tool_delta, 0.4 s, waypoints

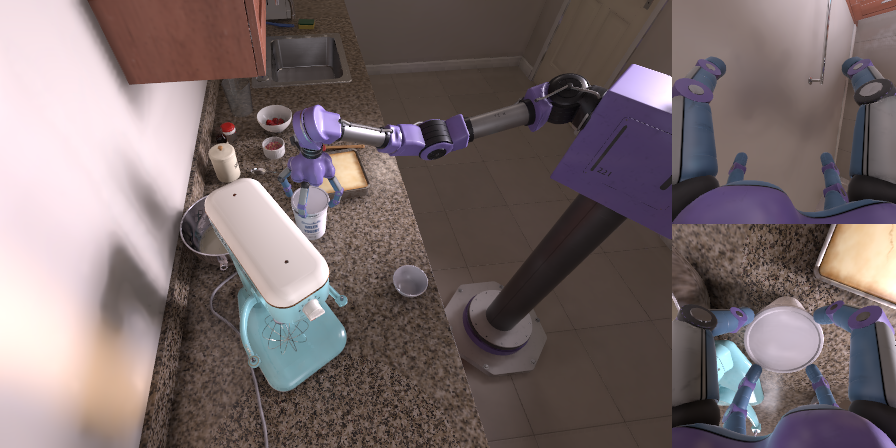R -77 825 741, -7 100 -1, 97 6 -24, 115, tips 0 -68 179, 68 0 179, 0 66 179, -67 0 179. L 1041 394 -2, -20 74 -64, -77 28 57, 195, tips 0 110 179, 110 0 179, 0 -110 179, -110 0 179. Camera 1900, 0 79 61, 100 0 0

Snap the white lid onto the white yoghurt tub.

R499498509500500500485t500505500i490499499m500491499r509499499 L500500500
